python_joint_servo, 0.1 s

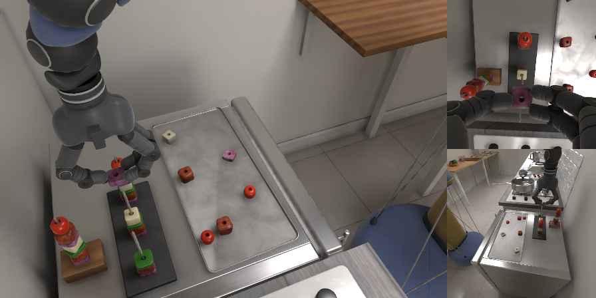R joints 102 2 -123 41 -77 32 -53, 1035 -56 1062, 0 0 -100, -100 -5 0, 23, tips 0 -24 158, 15 22 160, -15 22 160. Torso joints 776. Camera 971 362 1548, -20 -64 -74, -95 31 -1
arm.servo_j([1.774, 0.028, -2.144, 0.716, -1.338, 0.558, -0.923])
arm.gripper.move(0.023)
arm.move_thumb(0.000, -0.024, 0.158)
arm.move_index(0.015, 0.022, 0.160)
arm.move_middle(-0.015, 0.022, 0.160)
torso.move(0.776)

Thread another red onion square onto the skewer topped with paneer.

arm.servo_j([1.775, 0.034, -2.139, 0.729, -1.332, 0.546, -0.914])
arm.gripper.move(0.009)
arm.move_thumb(0.000, -0.021, 0.157)
arm.move_index(0.015, 0.020, 0.159)
arm.move_middle(-0.015, 0.020, 0.159)
